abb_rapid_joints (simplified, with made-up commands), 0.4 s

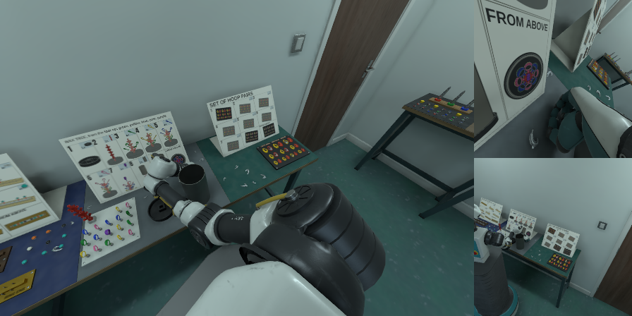R joints 34 -8 55 -44 -92 96, 536 -265 -4, 0 0 -100, -2 -100 0, 0, tips 17 38 106, 19 52 108, 6 44 68, -10 40 61, -21 40 55. Torso joints 411. Base. Head -48 47. Camera 48 -62 664, 45 -51 -74, -75 -66 1
MoveAbsJ [33.5,-7.8,54.6,-43.8,-91.7,96.0], v10, fine, tool0;
g_MoveTo 0.0;
Set_thumb [17.4,38.4,106.1];
Set_index [19.0,52.5,108.0];
Set_middle [6.4,43.8,68.2];
Set_ring [-9.9,40.1,61.0];
Set_little [-20.9,39.9,55.0];
Set_torso [411.4];
Set_base [0.0,0.0,0.0];
Set_head [-48.4,46.9];

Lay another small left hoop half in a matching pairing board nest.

MoveAbsJ [33.5,-7.9,55.2,-43.8,-92.2,95.5], v10, fine, tool0;
g_MoveTo 0.5;
Set_thumb [17.5,41.4,104.5];
Set_index [19.4,48.9,106.3];
Set_middle [6.4,43.8,65.3];
Set_ring [-9.9,41.1,59.0];
Set_little [-20.9,40.9,53.0];
Set_base [-0.1,0.1,0.0];
